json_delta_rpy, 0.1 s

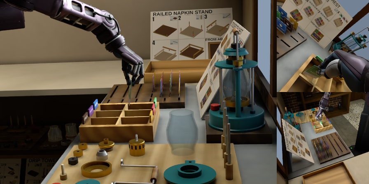R 302 -473 950, -9 7 -99, 78 -61 -11, 0, tips 12 33 105, 19 43 106, 6 46 105, -8 35 48, -18 34 44. Base. Camera -390 -1686 1263, 49 84 -24, 85 -52 -6

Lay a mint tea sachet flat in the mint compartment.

{"arm": {"position": {"x": 0.1, "y": -0.4, "z": -0.5}}}
